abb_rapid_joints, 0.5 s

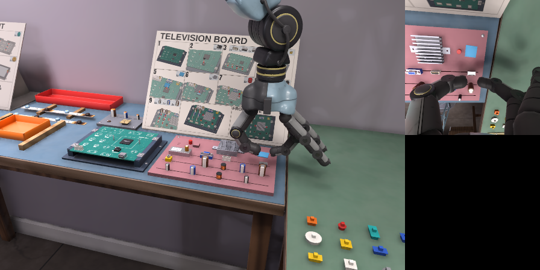R joints 18 54 -33 93 37 42 28, 611 -476 35, -1 -5 -100, -9 -100 5, 19, tips 0 -23 158, 30 124 157, 0 20 160, -30 125 157. Torso joints 526. Camera -27 -426 379, 89 14 -43, 16 -99 2
MoveAbsJ [17.8,54.3,-32.6,93.3,36.9,42.0,28.3], vmax, fine, tool0;
g_MoveTo 19.3;
Set_thumb [0.0,-22.7,158.3];
Set_index [30.3,124.5,157.0];
Set_middle [0.0,19.9,159.9];
Set_ring [-30.3,124.9,156.7];
Set_torso [526.2];

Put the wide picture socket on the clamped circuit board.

MoveAbsJ [18.2,55.4,-32.0,93.2,37.3,40.5,28.7], vmax, fine, tool0;
g_MoveTo 19.2;
Set_thumb [0.0,-22.3,158.6];
Set_index [30.3,124.2,157.4];
Set_middle [0.0,19.5,160.0];
Set_ring [-30.3,124.9,156.8];
